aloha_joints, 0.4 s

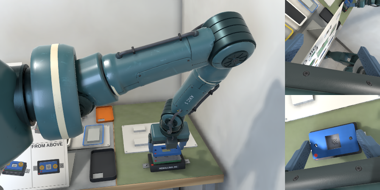R joints 31 111 -80 123 -146 16 65, 307 -490 918, 53 -3 -85, -8 -100 -1, 91. L joints 73 33 -45 102 -72 87 5, 426 35 1212, -10 -73 -68, -87 -26 41, 110. Torso joints 464. Base. Camera -497 -271 1435, 91 -17 -37, -20 -98 -4
[1.276, 0.575, -0.786, 1.777, -1.257, 1.520, 0.081, 1.00, 0.545, 1.940, -1.395, 2.140, -2.557, 0.271, 1.135, 0.83, 0.464, 0.000, 0.000, 0.000]

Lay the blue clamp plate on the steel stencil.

[1.276, 0.575, -0.786, 1.777, -1.256, 1.520, 0.081, 1.00, 0.558, 1.916, -1.414, 2.127, -2.574, 0.283, 1.142, 0.74, 0.464, 0.000, 0.000, 0.000]
